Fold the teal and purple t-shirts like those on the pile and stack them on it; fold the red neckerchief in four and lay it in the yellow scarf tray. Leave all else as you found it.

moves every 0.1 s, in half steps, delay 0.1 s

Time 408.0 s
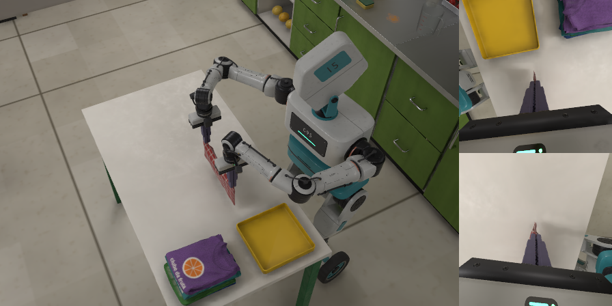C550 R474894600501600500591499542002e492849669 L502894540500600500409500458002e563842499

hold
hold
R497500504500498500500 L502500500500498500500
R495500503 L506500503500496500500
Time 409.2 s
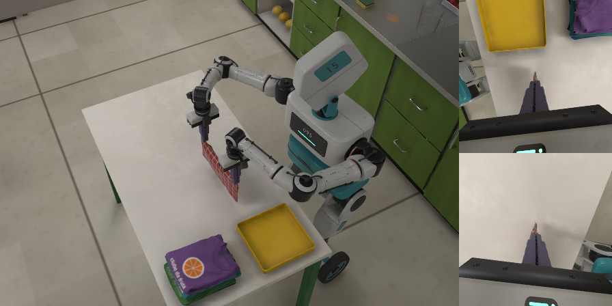C550 R472893601500600500586500551002e492849670 L506893545501600500414500449002e564839499

R489496507502488502500 L516498516500488500500
R489498507502488502500 L518498519500486498500
R489498507500486500500 L519496523500484498500
R489498507500486500500 L521498525498484498500
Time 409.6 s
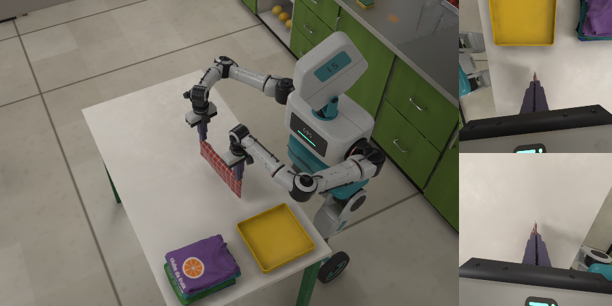C550 R470892602500600500580500559002e492849670 L509892549500600501420500441002e564839498

R489496507502486502500 L521498525498484500500
R489498505502484502500 L520498527500484500500
R490498503500484502500 L520498527500484498500
R492498503500484502500 L520500527500484498500
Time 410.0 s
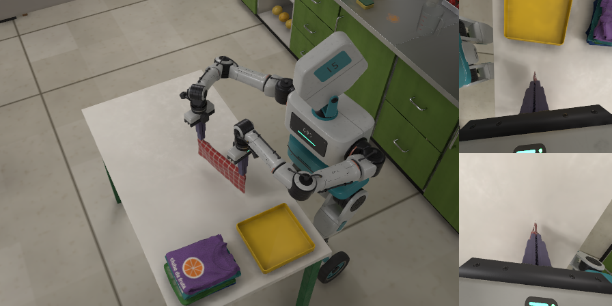C550 R468892603500600500573500568002e492849670 L513892555500600500427500431002e563839500

R494498503502484500500 L520500529500484498500
R494500499502484500500 L522500531500482498500
R494500499502484500500 L522500533500482498500
R496500499502484500500 L521502537502484498500
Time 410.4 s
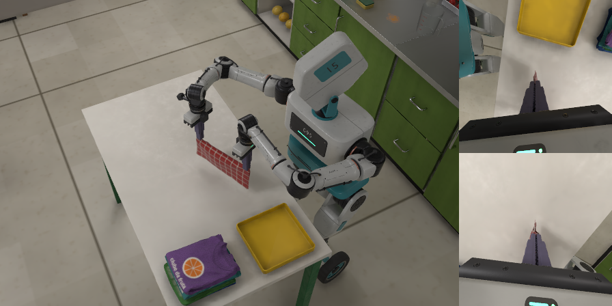C550 R467892603500600500564499577002e492849669 L518892561500600500436501423002e562838502

R498500500502484500500 L521502539502484498500e494494515
R498502500502484500500 L522502542502484498500
R498502500502484498500 L520500541502484498500
R498502500502484498500 L518500541502484498500
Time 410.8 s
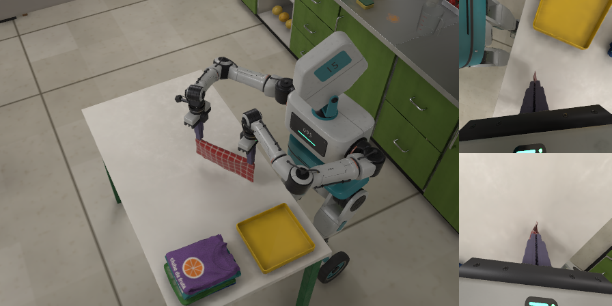C550 R467892603501600502554498584002e491849668 L522892570501600502446502416002e561838505

R498502498502484500500 L519502539502484498500
R500502500502484500500 L519502537502484498500
R500502500500482498500 L515502534502484498500
R498504500500484498500 L512502530502482500500
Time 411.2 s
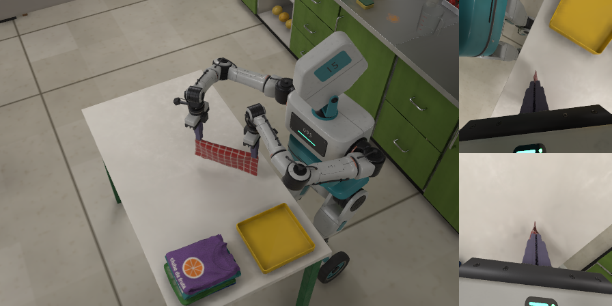C550 R466892603501600504543496590002e491849667 L527892578502600503457504410002e559838510

R496504499502484500500 L511502524502482500500
R496502497502484500500 L510504518502484498500
R495502495502484498500 L507504511502484498500
R495504493502484498500 L503504506502484498500
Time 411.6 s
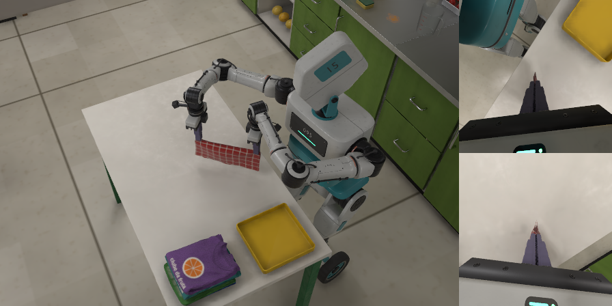C550 R466893603501600505531495595002e490850666 L529893583502600505469505405002e558838512

R494508483504484501500 L502508502502484498500
R494512473504484501500e488490474 L502512500504484499500e501504494
R495516461504484501500e487486466 L502514498504484499500
R494516455504486501500e485492462 L503516496504484499500
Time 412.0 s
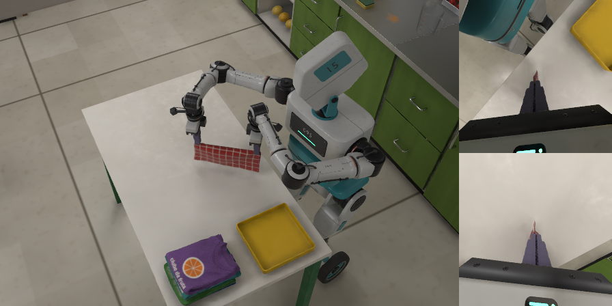C550 R465895598502600508519492598002e488849662 L529895584502600507481508402002e558838511

R495518453504486501500e486492458 L503518496504484499500
R496518455504486501500e488488458 L503520494504486499500
R495520461504490501500e489492460 L504522488504490499500
R495522465504496501500 L503522482506496499500
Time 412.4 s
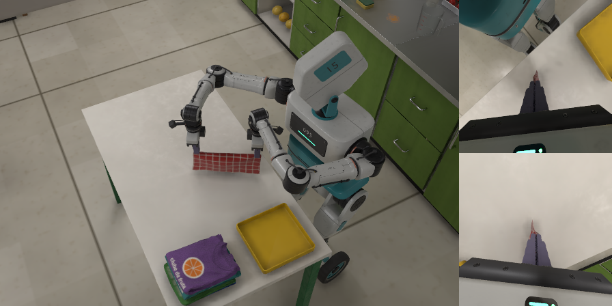C550 R464899588501599511508489599002e485847652 L529899583501599511492511401002e559841508

R497524465504500501500 L500522474506500499500
R497526465504500501500 L499526464506500499500
R497528465504500501500 L498528459504500499500
R497528465506500501500 L498528457504500499500e520532460
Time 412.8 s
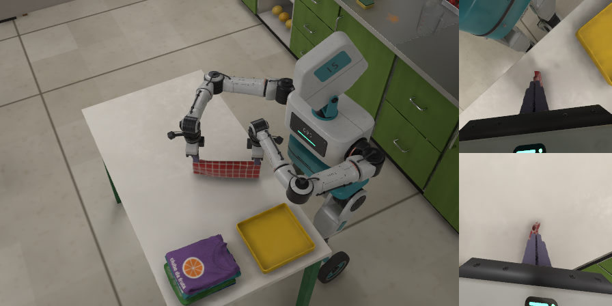C550 R463905581502599515507485599002e483848643 L529905576501599515493515401002e562846501

R497528467506500501500e498508473 L497528461506500499500e521534463
R496528469506500501500e496508459 L499528464506500499500e521532469
R496528469506500501500 L499528467504500501500e520522471
R497530467506500501500 L499530467504500501500
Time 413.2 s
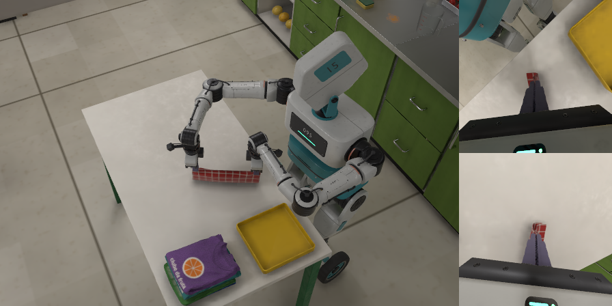C550 R463911573502598520508480598002e482850633 L528911568502598519493519402002e567853492

R497528467504500501500 L499530467506500499500
R496528469504500501500 L498528469506500499500
R496530469506500501500 L498528469506500499500
R496528469506500503500 L499530467506500499500
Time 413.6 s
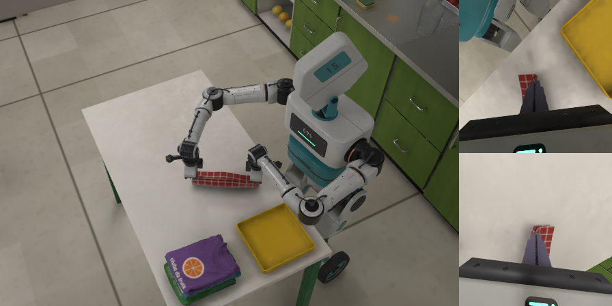C550 R462917566503597524508476597002e482853623 L528917561502597524493524403002e572858486

R496528469504500503500 L499528467504498499500
R496526469504500501500 L500526470502498498500
R498524471 L500524472502500498500
R498522473502498502500 L498524471504500501500
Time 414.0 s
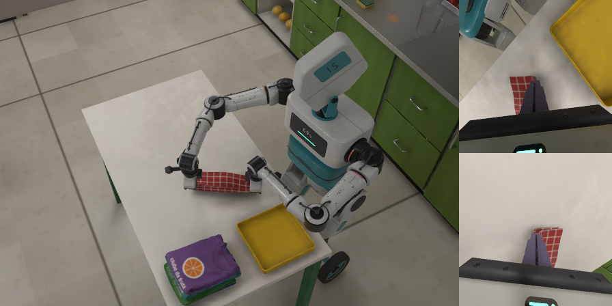C550 R461923559503596527508473596002e484855613 L527923554502596527493527404002e576862481

R495520477502498502500 L499520476504500501500
R497520477502500500500 L499518478
R497518479502500500500 L499518478502500498500
R497516481 L501516480
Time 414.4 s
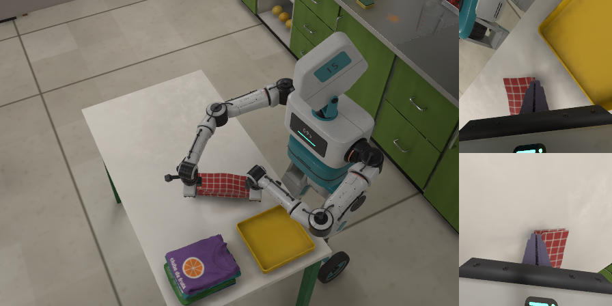C550 R461928554503596529507471595002e487857605 L527928549502596529493529405002e580865478

R499512482502500502500 L500514484
R498512486 L500512486
R498512488 L500510486502500500500
R498510488 L500510488
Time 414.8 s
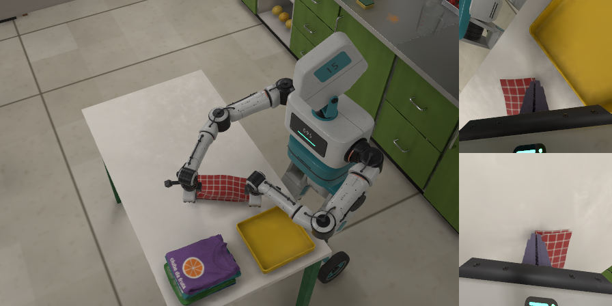C550 R461931551502595530508470595002e489859599 L527931545502595530493530405002e583867477

R497506490502500500500 L499508490
R497506494 L501506492500500498500
hold
R498502498 L500502498
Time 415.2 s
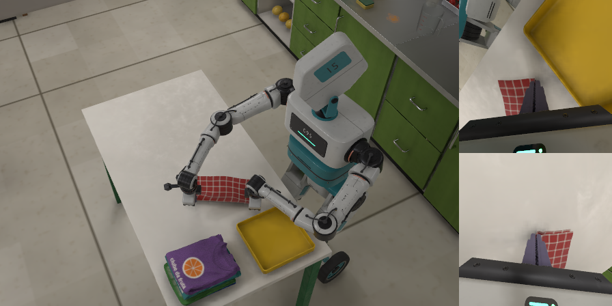C550 R461932549503595531508469595003e492860595 L527932543502595531493531405002e584868476

hold
hold
R500502500492498503511 L502500502492500499512
R500502500484498502516 L500500502482500499516
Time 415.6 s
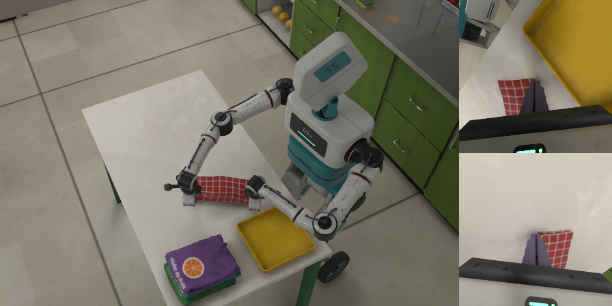C550 R461932548502595530508469595003e492860595 L527932543502595530493531405002e584868476

R500500500478500501500 L500500502478500501500
R503500496476500501500e475496563 L498498498478500501500
R501500490478500501500 L499500492478500501500
R500500486478500501500 L498500488477500503500
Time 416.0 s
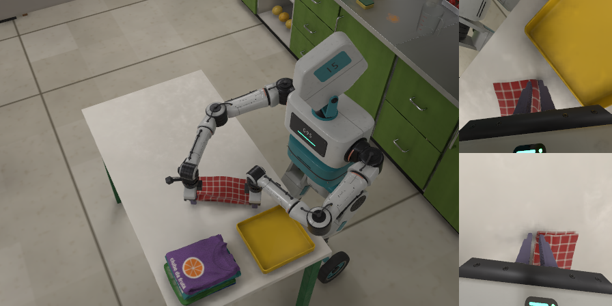C550 R461932548500599515507485599019e486860607 L527932543502599515493515401018e579864479

R501502482482500501500 L499502482482500501500
R499502480486500500500 L497500479486500500500
R499500480490500501500 L499500480490500501500
R498498486494500501500 L498498486494500501500
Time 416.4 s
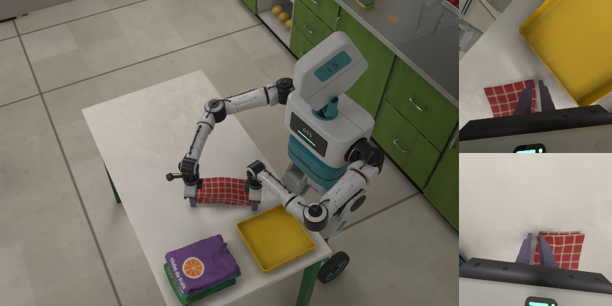C550 R460933544500600502508498600019e485860613 L526933539501600502492502400018e576861482

R499488494496500499500 L499488492
R500478498498500500506 L500476498498500500506
R501464506 L499464506
R503458510 L500460512
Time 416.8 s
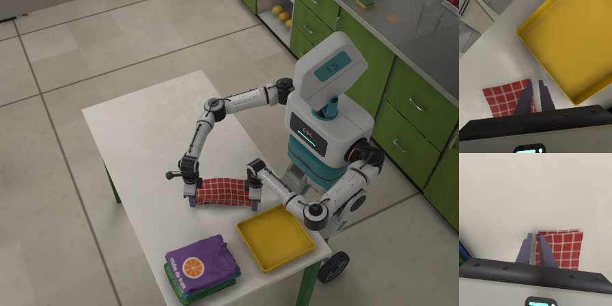C550 R460929543499600500508500600019e484860614 L526929537500600499492499400021e576859482

R501472508 L501472508e496478501
hold
R500500500
hold
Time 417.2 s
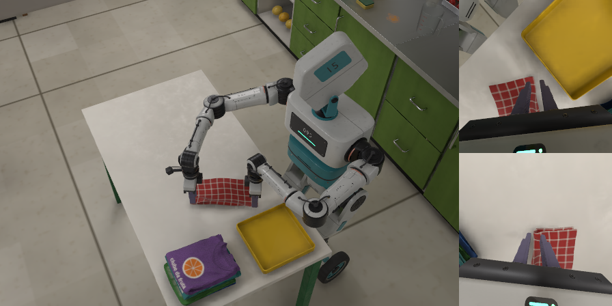C550 R460924544499600500508501600025e484857616 L526924539500600499493499400024e575855482

hold
hold
R503498508500504498500 L498496500502506500500
R505492519500510498500 L496492497502510502500
R506488531500516498500 L493488495500514502500
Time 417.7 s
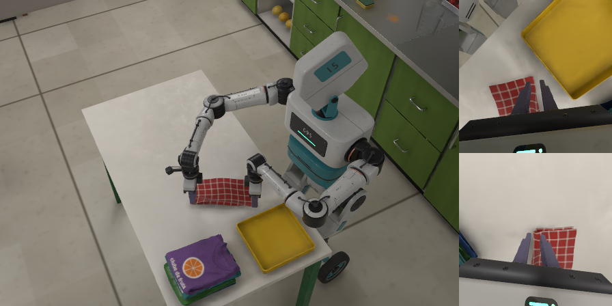C550 R461924545500600500509500600025e484857617 L526924539500600500491500400024e575855482

R509484540500520498503 L491484495500520502503
R511482548499524496500 L489480494501526504500
R515480553499530494505 L487480492503530505506
R521482553501534494500e498488558 L485482492501532504500
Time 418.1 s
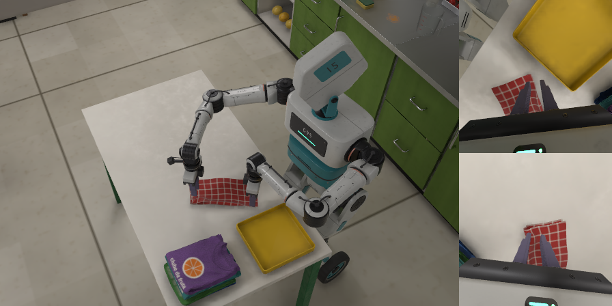C550 R463921553501600499524501597025e482857626 L524920538498600500476500403027e575853481

R527488552501534494500 L481488493501534504500
R530494547499536494500 L478494495503536505500
R532498543497536494500 L476498497503536505500
R537500542497536494500 L473500502503536505500
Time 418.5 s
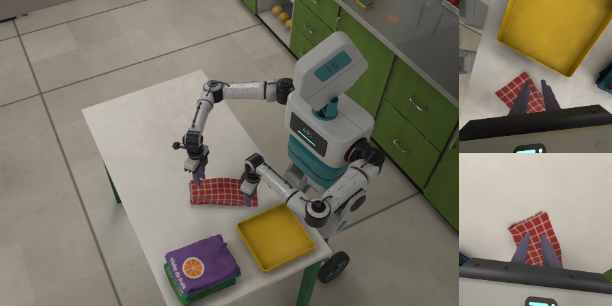C550 R468918564504600497549500587030e482855639 L520918536495600504451501413030e576853481

R537500540497536495500 L471500508503536505500
R537500538497536495500 L468500512503536505500
R537500536497536495503 L466500513503536505500
R536500531497536495500 L464500515503536505500
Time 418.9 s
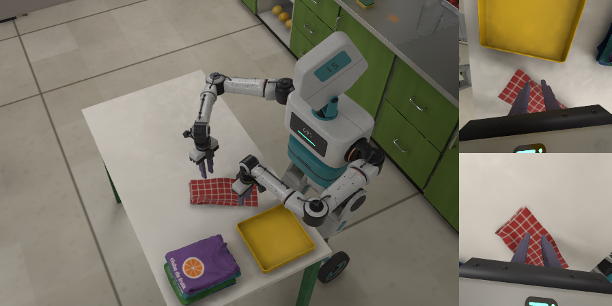C550 R476918573506600492571501571030e485856652 L514918538494600508429501429030e574854483

R536500529497536494500 L464500515505536505500
R533500525497536494500 L466500515505536505500
R530500518497534495500 L468500514503536505500
R529502512496534497500 L470502510503536505500e485498520
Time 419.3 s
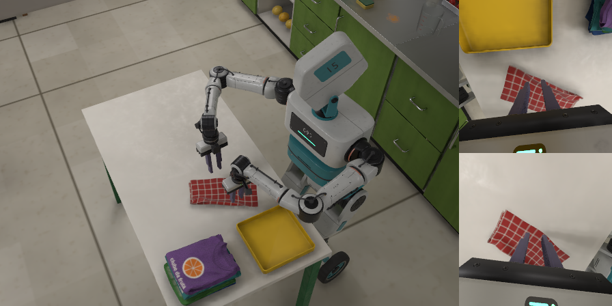C550 R484918579506599487588500548033e489856662 L506918541494599513412501452030e570855488

R528504504496536497500 L471504508504536503500e485496522
R527508496496536497500e505496509 L469508508504536503500
R528512490496536497500 L471512508504536503500
R526516488496534499500 L477516509504534503500
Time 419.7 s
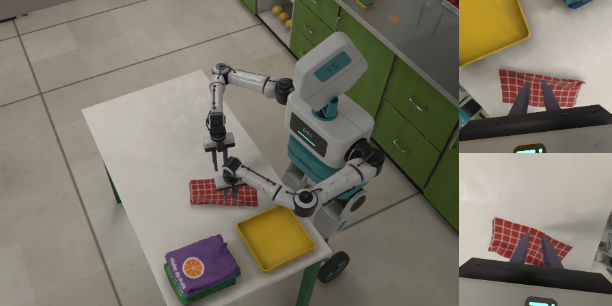C550 R490919580504598483597500523033e491856667 L499919543497598517402501478030e566855494

R522520487496530499500 L481520509504530503500
R516522488496526499500 L485522508504524503500
R509524491498520498500 L489524507502520500500
R507528493500512498500 L493528507500514500500
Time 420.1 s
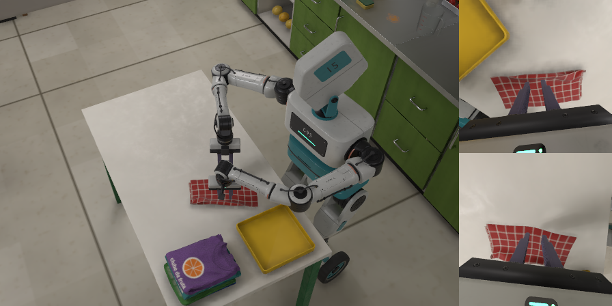C550 R495923578500598480600500499033e491857666 L495923545501598521400500501030e563858500

R503528494500508500500 L497530508500508502500
R503518496 L498518502
hold
L500500500
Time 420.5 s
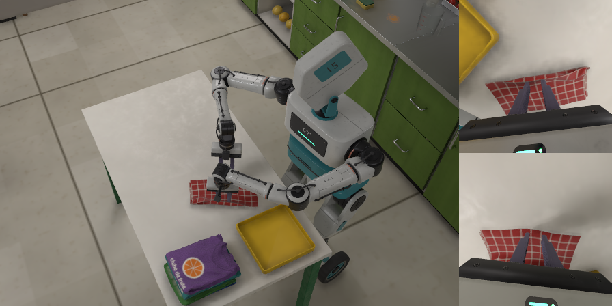C550 R496928576499598480600500492033e490860665 L494928546502598521400500509030e562860503

hold
R498500500
R492500497502496500500 L500502502498496500500
R489502492502494500500 L499502504496492499500
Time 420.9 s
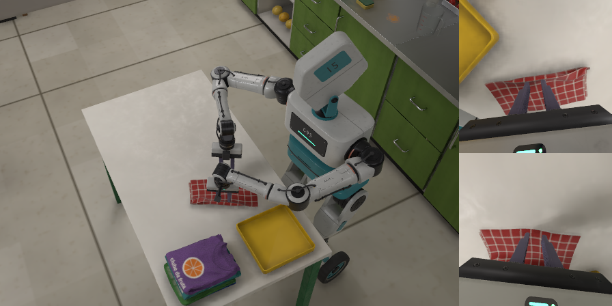C550 R496928576499598480600500492033e490860665 L494928546501598521400500508030e562860503

R487504490504492501500 L499502506496492499500
R487506490506488501500 L499504506494490499500
R489510492504490501500 L499510504494490499500
R494514497504492501500 L500514502496492501500
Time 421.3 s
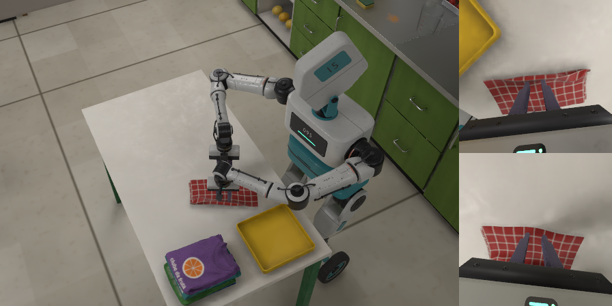C550 R493929575500598483600500499033e489860661 L494929547501598518400500501030e561860504

R498518500 L500520500498494500500
R500522500 L500522498
R500516500 L500516500500500500500
hold
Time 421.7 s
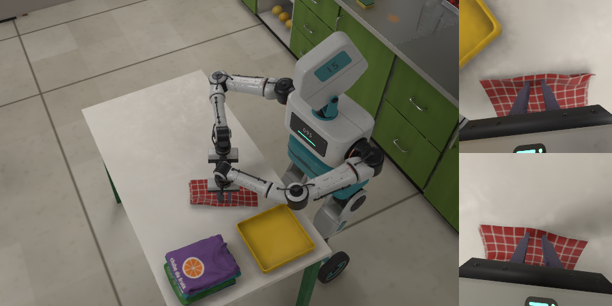C550 R493933574500599484600500503033e488862660 L494933548500599516400501497030e561862505

R500500500500500500497
hold
hold
hold
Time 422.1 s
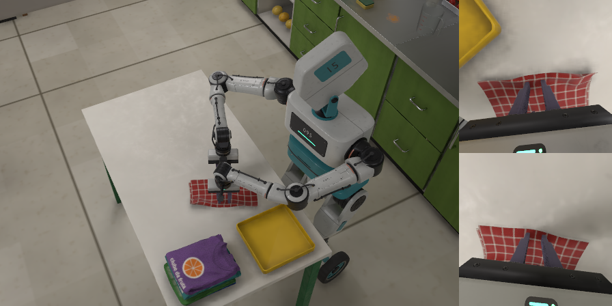C550 R493934574500599484600500503030e488862660 L494934548500599516400500497030e561862504

hold
R500500498
R500502498 L498504500
R500504498500500498503
L500504500
R500504498 L500506500
